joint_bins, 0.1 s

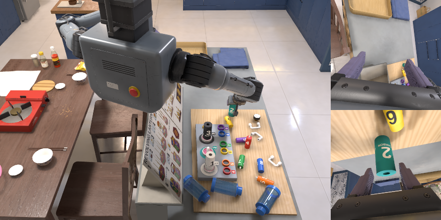R joints 50 34 -90 51 -12 -2 76, 649 -282 114, 59 25 -77, -39 92 0, 62. L joints 70 58 -69 102 -55 -14 -46, 615 247 459, 55 -33 -76, 5 -90 43, 94. Torso joints 665. Base. Camera -821 -551 1304, 68 34 -65, 43 -90 -2

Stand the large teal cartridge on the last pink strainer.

127 123 128 119 129 132 127 168 128 128 128 128 128 128 128 255 128 128 128 128
